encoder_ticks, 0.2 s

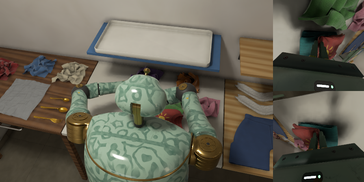R joints 94 -13 -116 99 -140 120 -113, 333 7 67, 24 -47 -85, -6 86 -50, 7. L joints 73 30 -85 96 104 -69 82, 465 22 65, -4 -51 -86, 8 -86 50, 7. Torso joints 319. Base. Camera -400 -140 1217, 64 19 -74, 24 -97 -4
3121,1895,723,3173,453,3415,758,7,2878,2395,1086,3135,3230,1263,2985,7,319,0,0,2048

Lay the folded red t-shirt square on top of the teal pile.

3116,1873,717,3144,463,3421,749,5,2869,2410,1089,3146,3222,1274,2980,7,319,0,0,2048
